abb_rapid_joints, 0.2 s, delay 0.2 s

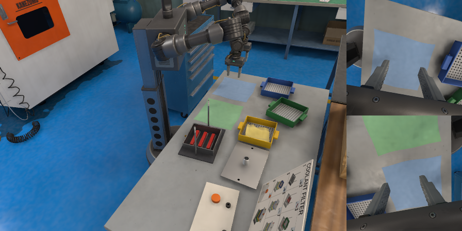R joints 109 7 -113 108 -65 12 -63, 462 -61 198, 0 -1 -100, -95 30 0, 60. L joints 110 18 -118 106 -65 13 68, 506 151 197, 0 0 -100, 96 -30 0, 58. Torso joints 796. Base. Camera 448 -1468 1041, -22 74 -64, 97 21 -9
T_ROB_R: MoveAbsJ [109.2,6.8,-113.4,108.1,-64.7,12.0,-62.7], vmax, fine, tool0;
T_ROB_R: g_MoveTo 59.6;
T_ROB_L: MoveAbsJ [109.6,18.5,-117.5,105.6,-65.1,12.5,68.1], vmax, fine, tool0;
T_ROB_L: g_MoveTo 58.3;
Set_torso [796.0];
Set_base [0.0,0.0,0.0];

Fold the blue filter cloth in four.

T_ROB_R: MoveAbsJ [98.9,1.6,-118.9,104.1,-60.0,2.1,-61.5], vmax, fine, tool0;
T_ROB_L: MoveAbsJ [99.3,18.6,-121.8,101.3,-59.9,3.3,63.2], vmax, fine, tool0;
